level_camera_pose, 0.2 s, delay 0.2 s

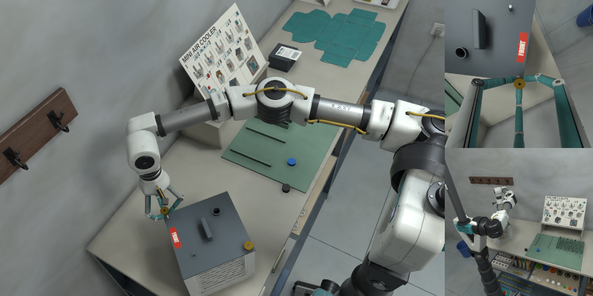R -244 971 549, 0 100 0, -100 0 2, 21, tips 0 -15 199, 16 9 199, -15 9 199. Base. Camera 1217, -5 78 63, 100 7 0
R439743387500600500400500502021t500500500i500500500m500500500 B500500500

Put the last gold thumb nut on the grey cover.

R439744387500600500400500502005t500508498i488494496m513492495
